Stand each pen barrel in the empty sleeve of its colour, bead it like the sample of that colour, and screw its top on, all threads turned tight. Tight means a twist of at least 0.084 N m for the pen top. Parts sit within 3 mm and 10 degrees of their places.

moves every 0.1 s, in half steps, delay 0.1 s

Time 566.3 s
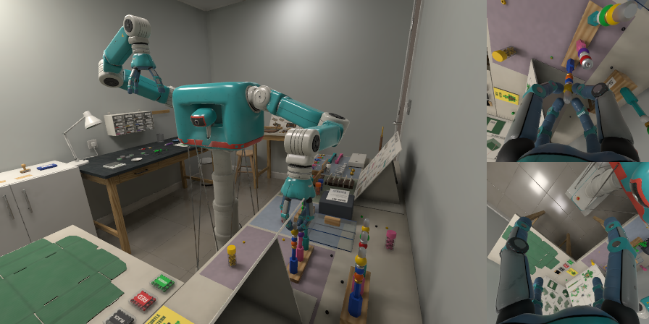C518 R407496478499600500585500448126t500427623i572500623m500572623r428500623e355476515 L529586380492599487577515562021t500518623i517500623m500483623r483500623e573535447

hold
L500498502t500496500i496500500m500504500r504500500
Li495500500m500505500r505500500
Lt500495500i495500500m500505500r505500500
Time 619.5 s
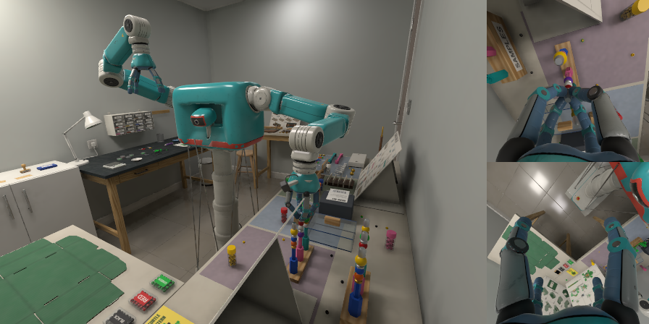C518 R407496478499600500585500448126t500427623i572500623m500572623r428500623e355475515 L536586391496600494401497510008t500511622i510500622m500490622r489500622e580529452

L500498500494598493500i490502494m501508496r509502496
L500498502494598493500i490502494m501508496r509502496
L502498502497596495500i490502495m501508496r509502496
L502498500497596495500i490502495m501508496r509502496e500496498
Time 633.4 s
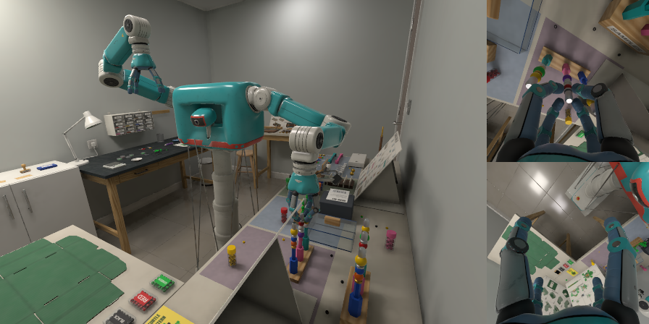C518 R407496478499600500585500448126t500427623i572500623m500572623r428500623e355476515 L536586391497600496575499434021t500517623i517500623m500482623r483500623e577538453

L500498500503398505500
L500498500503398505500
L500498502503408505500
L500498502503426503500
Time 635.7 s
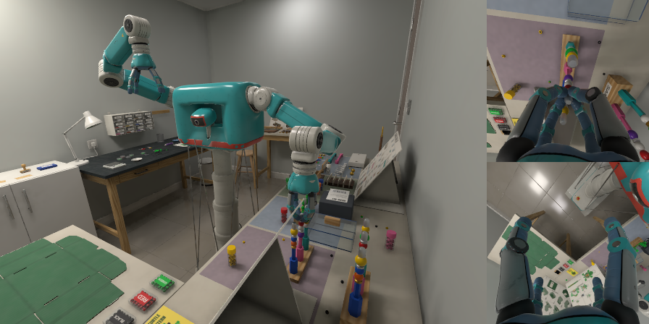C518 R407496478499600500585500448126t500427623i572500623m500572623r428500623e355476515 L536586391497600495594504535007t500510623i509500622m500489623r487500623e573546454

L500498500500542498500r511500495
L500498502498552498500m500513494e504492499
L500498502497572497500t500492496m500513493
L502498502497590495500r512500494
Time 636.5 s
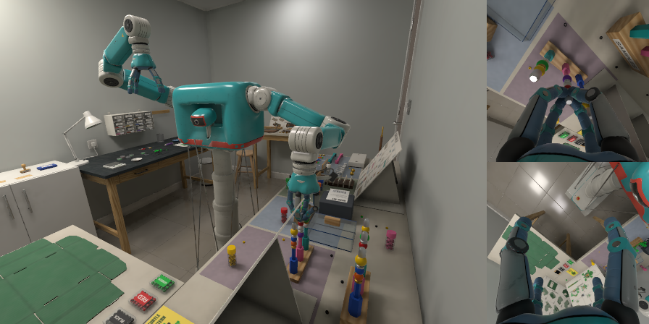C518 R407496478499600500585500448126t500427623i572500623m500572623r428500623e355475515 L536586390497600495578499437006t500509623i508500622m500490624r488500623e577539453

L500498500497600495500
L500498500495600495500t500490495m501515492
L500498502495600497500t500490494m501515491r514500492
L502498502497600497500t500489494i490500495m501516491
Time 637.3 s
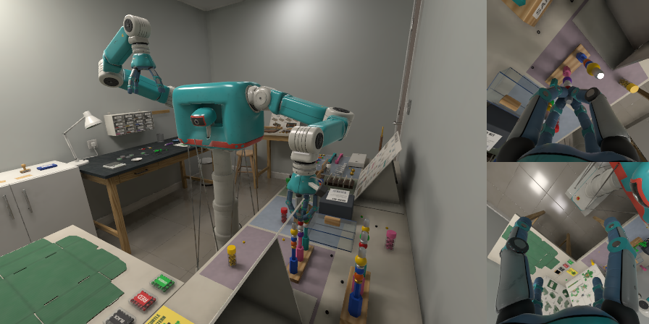C518 R407496478499600500585500448126t500427623i572500623m500572623r428500623e355475515 L536586390497600495440495420006t500509623i508500622m500490623r488500623e579530452

L500498500497600497500
L500498500497600497500e502492500
L502498502495600495500m501516491r513500493
L502498502495600495500
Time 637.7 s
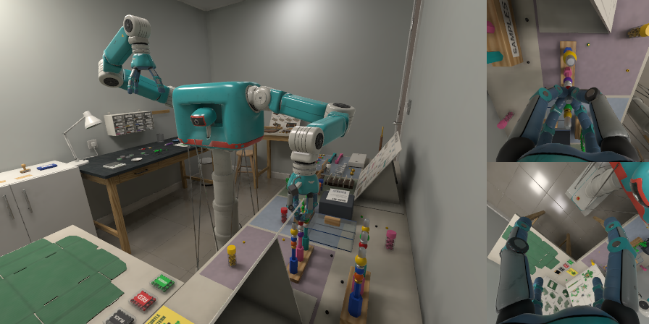C518 R407496478499600500585500448126t500427623i572500623m500572623r428500623e355475515 L536586390497600496401496484006t500509623i508500623m500490623r488500623e580527451

L500498502497600495500m501516491
L500496500497600495500m501516491
L502498500497600497500i491499495m501516491e502496502
L502498502497600497500m502516491
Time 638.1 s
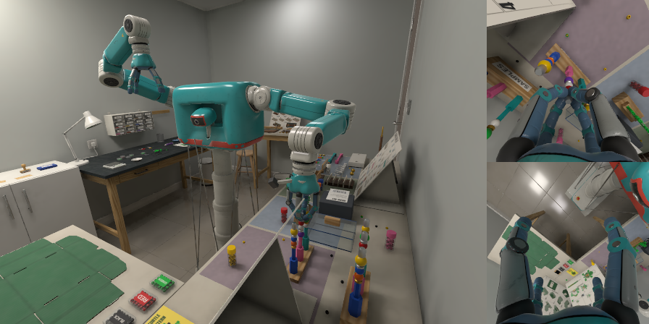C518 R407496478499600500585500448126t500427623i572500623m500572623r428500623e355475515 L536586390498600496418501557006t500509623i509500623m500490623r488500623e580524450

L500498502497600495500m502516491
L500498502495598495500i491499495m502516491
L500496500495582497500i491499495m502516491
L500498500497562497500i491499495m502516491
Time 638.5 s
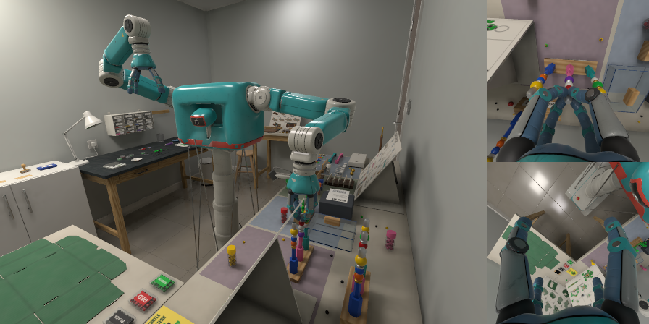C518 R407496478499600500585500448126t500427623i572500623m500572623r428500623e355475516 L536586391498600496470503595006t500509623i509500623m500490623r488500623e580522450

L502498500500536498500i491499495m502517491
L502496502i491499495m502517490r513499493
L500498502500502500500i491499495m502517490r513499493
Li491499495m502517490r513499493
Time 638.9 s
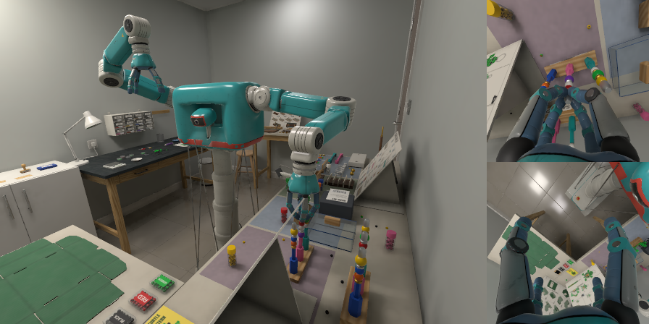C518 R407496478499600500585500448126t500427623i572500623m500572623r428500623e355475516 L536586390497600496509504599006t500509623i509500623m500489624r488500623e580521450

Lt501491495i493499496m502514492r510499495
Lt500497498i497500498m501505497r504500498
Lt500501500i501500500m500499500r499500500
Lt500502500i502500500m500498500r498500500
Lt500503500i503500500m500497500r497500500
Lt500504500i504500500m500496500r496500500
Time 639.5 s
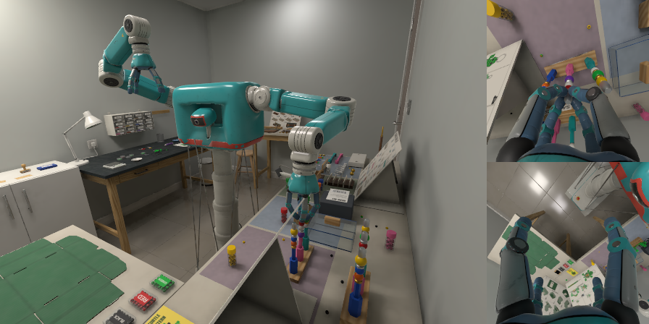C518 R407496478499600500585500448126t500427623i572500623m500572623r428500623e355475515 L536586390497600496509504599010t500511624i510500623m500487624r486500623e580522450

Lt500506500i506500500m500495500r495500500
Lr498500500
L500496502
Li502500501
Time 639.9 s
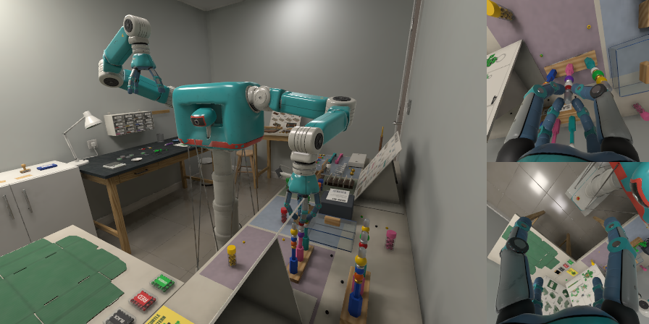C518 R407496478499600500585500448126t500427623i572500623m500572623r428500623e355475515 L536587390497600496509504599020t500516623i515500623m500483624r482500623e580522450

hold
L502496500500496500500m500500499
L502496500500490500500
L500498502500472502500
L500498502501452504500
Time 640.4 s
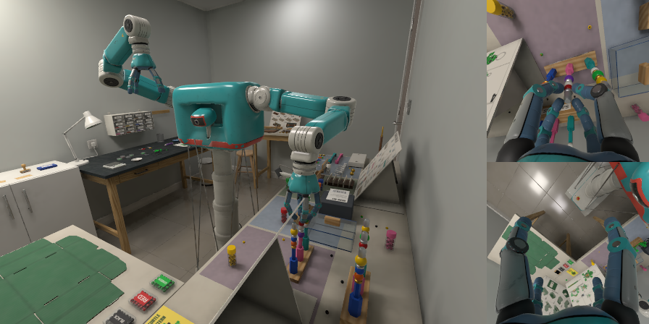C518 R407496478499600500585500448126t500427623i572500623m500572623r428500623e355475515 L536586390498600496507504600022t500517623i517500623m500482623r482500623e580521450

L500498502503428503500e498512500
L500498502503408503500
L500498500503400505500
L500496500503400505500
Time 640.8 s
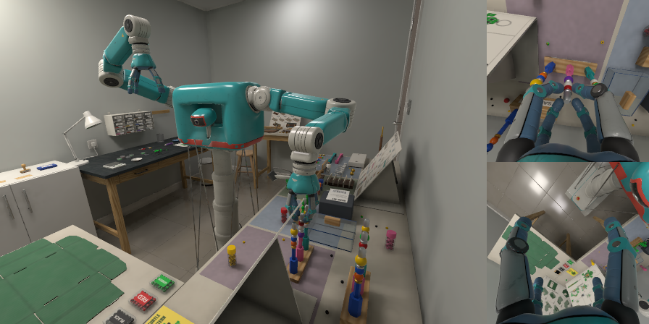C518 R407496478499600500585500448126t500427623i572500623m500572623r428500623e355475515 L536586391498600496455503589022t500517623i517500624m500482623r482500623e580523450

L500498502503398505500e498514502
L500498502503398505500
L502498502503398505500
L502496502503398505500
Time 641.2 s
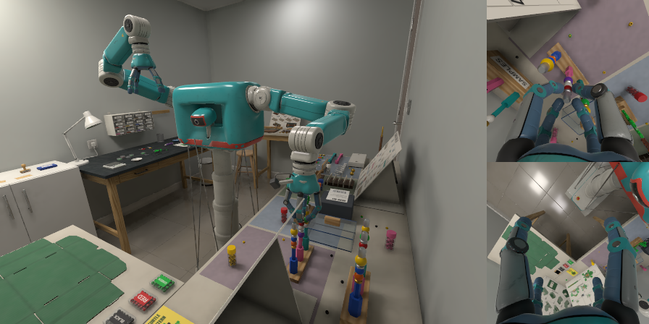C518 R407496478499600500585500448126t500427623i572500623m500572623r428500623e355475515 L536586390497600495405499532022t500517623i517500624m500482623r482500623e580525451

L500498502505398505500e497520503
L500498502505398505500
L500498500503398505500
L500496502503398503500
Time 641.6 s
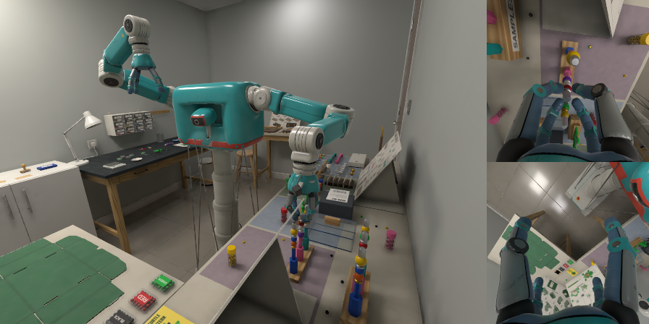C518 R407496478499600500585500448126t500427623i572500623m500572623r428500623e355475515 L536586391497600496410495456022t500517623i517500624m500482623r482500623e580529451

L500498502503398503500
L500498502503398505500e494520501
L500498502503398505500
L500498502503398505500
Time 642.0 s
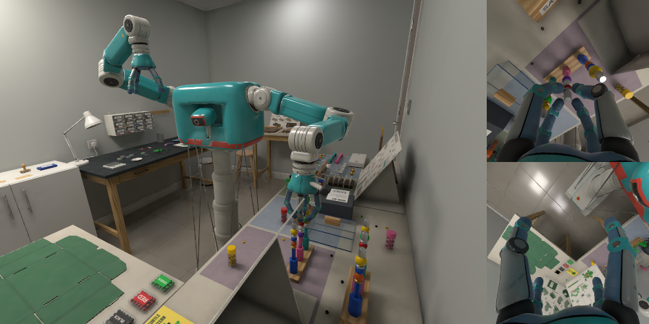C518 R407496478500600500585500448126t500427623i572500623m500572623r428500623e355475515 L536586390497600495468495406022t500517623i517500624m500482623r482500623e579532452

L500496500503398505500
L500498500505398505500e490524502
L500498500505398505500
L500498502503398505500
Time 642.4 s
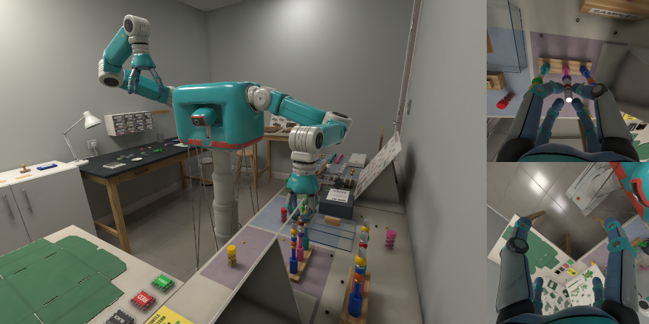C518 R407496478499600500585500448126t500427623i572500623m500572623r428500623e355475515 L536586390497600495544497410022t500517623i517500624m500482623r482500623e578536453

L500498502503398503500
L500498502505398505500e488528502
L500496500503398505500
L500498502503400503500
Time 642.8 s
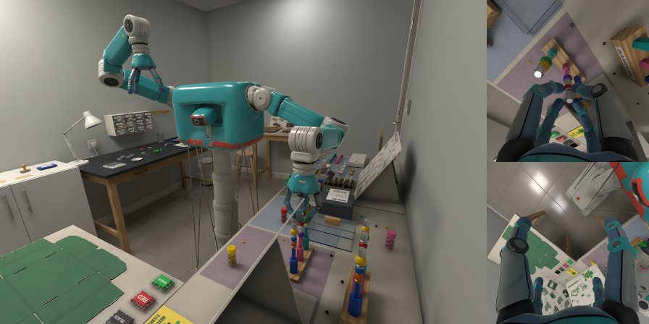C518 R407496478499600500585500448126t500427623i572500623m500572623r428500623e355475515 L536586391497600496594501467022t500517623i517500624m500482623r482500623e576541453

L500498502503416503500
L500498500503436503500
L502498502502464502500
L502496502500488500500
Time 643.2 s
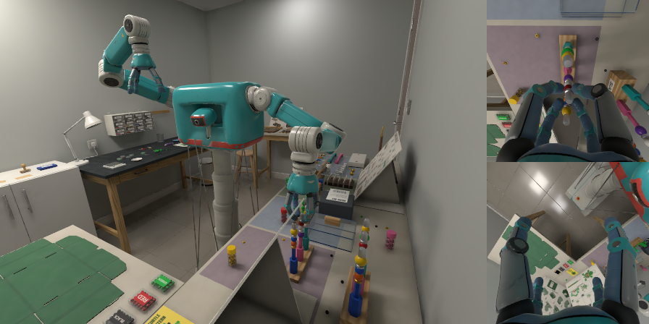C518 R407496478499600500585500448126t500427623i572500623m500572623r428500623e355476515 L536586391498600495597504525022t500517623i517500624m500482623r482500623e574545454

hold
hold
Lt500496499i496500499m500503500r503500500
L500498500t500494499i494500499m500504500r505500500
